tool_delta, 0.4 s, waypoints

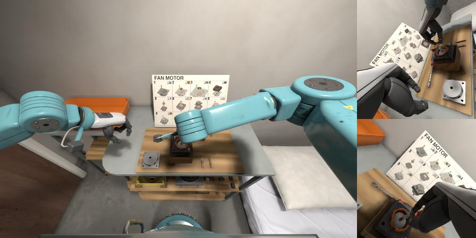R 17 414 282, 0 100 -1, 3 1 100, 2, tips 16 35 124, 16 59 125, 7 44 63. L -207 372 255, 0 100 0, -64 0 -77, 12, tips 15 -27 125, 15 -66 126, 6 -43 74. Base. Head 0 47. Camera 574, 0 73 68, 100 0 0

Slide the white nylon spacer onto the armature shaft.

R502503507500500500498t501510497i501491497m500500500 L500500500500500500499t500500500i500500500m500500500 B501500500 E501500
